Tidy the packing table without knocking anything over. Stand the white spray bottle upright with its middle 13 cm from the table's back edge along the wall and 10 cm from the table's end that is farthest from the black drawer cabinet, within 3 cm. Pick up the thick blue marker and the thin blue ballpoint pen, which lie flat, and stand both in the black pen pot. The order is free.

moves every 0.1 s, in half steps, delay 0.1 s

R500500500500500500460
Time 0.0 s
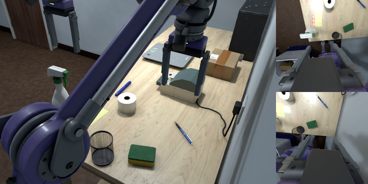C536 R529588374500600500587500451080e467566307 L444579414500600500587500451080e389565350

R502508504500498500460
R504520512500494500460
R508538524500488500467
R512556534500482500500
R514572544498476500500
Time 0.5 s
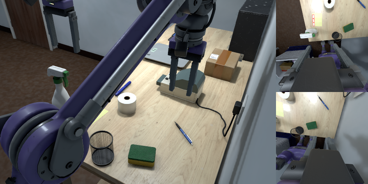C536 R530596379500600500591500458033e467566307 L444579414500600500587500451080e389565350

R516584552498472500500
R518590556500470500500
R520592556500470500500
R520592556498470500500
R520592556498470500500
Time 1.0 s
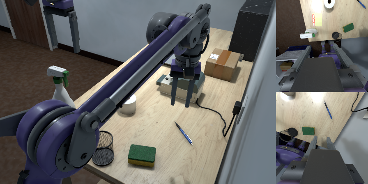C536 R535620393500600498599500485033e471569314 L444579414500600500587500451080e389565350

R518592558500472500500
R518592556500472500500
R518590556500470500500
R518590556500470500500
R518592556500470500500
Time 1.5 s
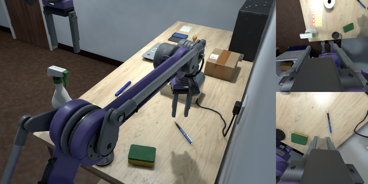C536 R540645408500600498599500512033e478579326 L444579414500600500587500451080e389565350

R520592556498470500500
R518586552498472500500
R516576548500476500500
R512558538500482500500
R508540526500486500500
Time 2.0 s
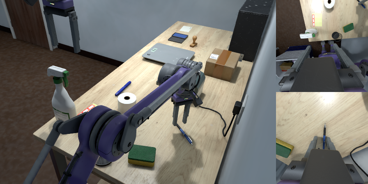C536 R545666421501600496594501535033e485593338 L445579414500600500587500451080e389565350

R506524514
hold
hold
hold
hold
R500508500
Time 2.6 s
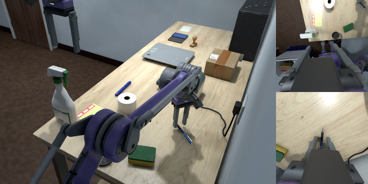C536 R546669423501600497592500538033e486596340 L444579414500600500587500451080e389565350

R500514500
R500516500
R500516500500500498500
hold
hold
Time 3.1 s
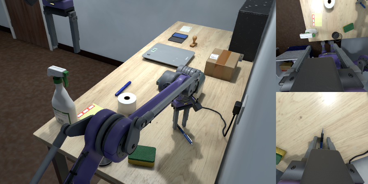C536 R546673423502600497592500538033e486596340 L444579414500600500587500451080e389565350

hold
R500500500500500500467
hold
hold
hold
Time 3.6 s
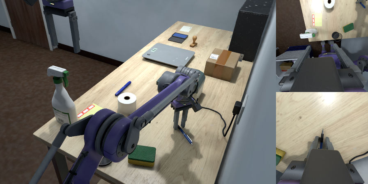C536 R546673423502600497592500538011e486596340 L444579414500600500587500451080e389565350

hold
hold
R500494500
R500484500
R500468500
R500452500
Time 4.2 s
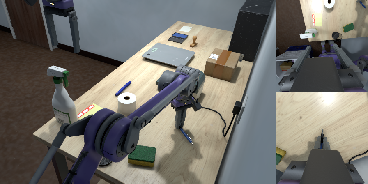C536 R546670423502600497592500538009e486596340 L444579414500600500587500451080e389565350

R500450500
R500460500
R500476500
R500490500
hold
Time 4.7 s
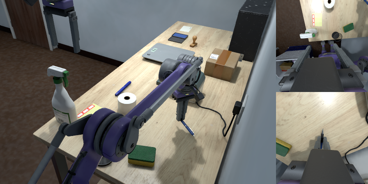C536 R545661423502600497592500538009e486595339 L444579414500600500587500451080e389565350

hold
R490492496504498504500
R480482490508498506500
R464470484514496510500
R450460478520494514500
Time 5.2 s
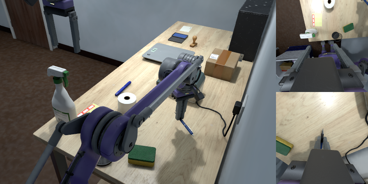C536 R544659422500600500592501539009e485591337 L445579414500600500587500451080e389565350

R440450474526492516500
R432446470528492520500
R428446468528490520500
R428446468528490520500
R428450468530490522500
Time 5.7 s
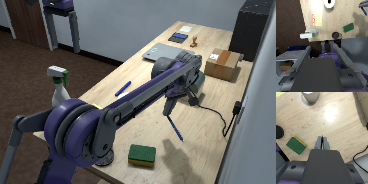C536 R525644415482595524588504547000e472570316 L444579414500600500587500451080e389565350

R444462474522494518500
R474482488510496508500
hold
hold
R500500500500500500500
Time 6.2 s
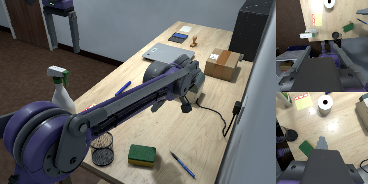C536 R516638410472589535586506551000e467566309 L444579414500600500587500451080e389565350

R498500498500500500533
R502504496498500498500
R508512492492500494500
R516522484486500490500
R520532476480498486500
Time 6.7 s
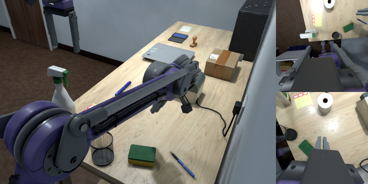C536 R517640409475591532586506551021e467567310 L444579414500600500587500451080e389565350

R524540470474496482500
R528544466470498478500
R532546462468498476500
R534546462468498476500
R532546462468496478500
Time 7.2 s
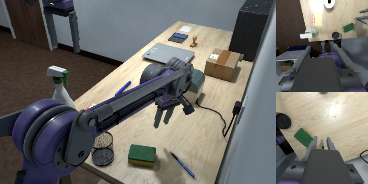C536 R524651400492599507585503552033e469569314 L444579414500600500587500451080e389565350

R532546462468496478500
R532544462468498476500
R532542462468498476500
R530540464470498478500
R526536470474498482500
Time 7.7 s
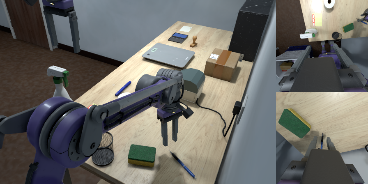C536 R533663390513597478584501554033e471573321 L444579414500600500587500451080e389565350

R520526476480498486500
R514518484484498490500
R508510490490498494500
hold
hold
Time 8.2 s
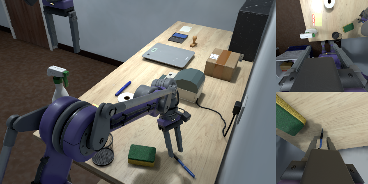C536 R537668385523591464583500555033e473575324 L444579414500600500587500451080e389565350

hold
hold
R500508500
R500518498
R500520496
R500516496
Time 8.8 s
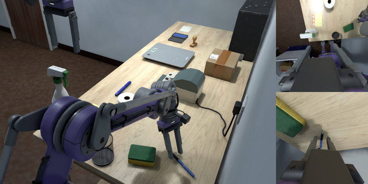C536 R537671385523591464583501555033e473576325 L444579414500600500587500451080e389565350

R500510498
hold
hold
R500500500500500500467
hold
hold
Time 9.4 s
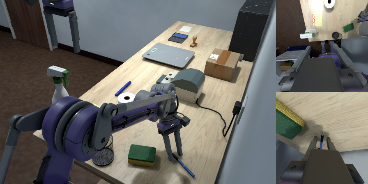C536 R537672384523591464583500555022e473576325 L444579414500600500587500451080e389565350

hold
hold
hold
R500498500
R498488502
R498476502
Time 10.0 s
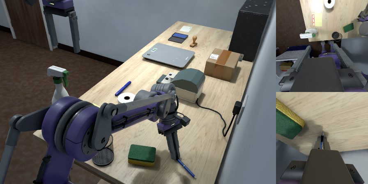C536 R537672384523591464583500555008e473576325 L444579414500600500587500451080e389565350

R496460504
R496448504
R496454504
R498468502
R500484502
